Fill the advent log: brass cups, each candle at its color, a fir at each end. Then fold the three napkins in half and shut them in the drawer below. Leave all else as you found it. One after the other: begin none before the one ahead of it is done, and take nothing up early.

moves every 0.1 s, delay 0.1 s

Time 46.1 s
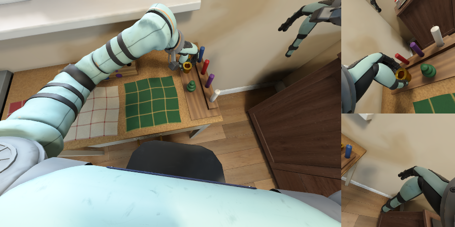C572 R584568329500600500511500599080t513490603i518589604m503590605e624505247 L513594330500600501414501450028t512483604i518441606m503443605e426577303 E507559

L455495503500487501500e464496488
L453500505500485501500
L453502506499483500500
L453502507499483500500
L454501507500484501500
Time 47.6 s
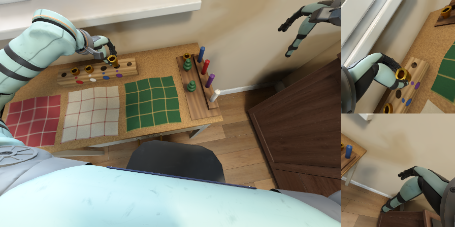C572 R584568329500600500511500599080t513490603i518589604m503590605e624505247 L438594339500600500485500401028t513483605i517441606m503443605e377563269 E507559

L465510506501491501500t501480495m500505499e494503485
L476514505501495501500
L486515503
L493511501
L498505500
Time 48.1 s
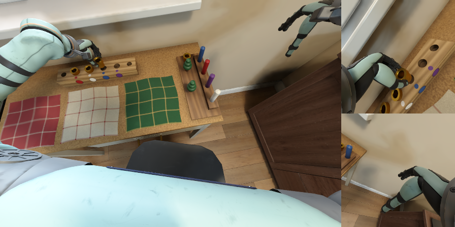C572 R584568329500600500511500599080t513490603i518589604m503590605e624505247 L421601342500600500499500400028t513483604i517441606m503443605e374563261 E507559

hold
hold
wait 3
L501498499
hold
hold
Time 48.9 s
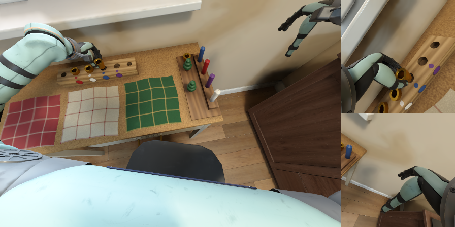C572 R584568329500600500511500599080t513490603i518589604m503590605e624505247 L420603343500600500499500400028t513483604i517441606m503443605e374564260 E507559

hold
L501499499
L501501499
L501502499
L501503499
L501504499
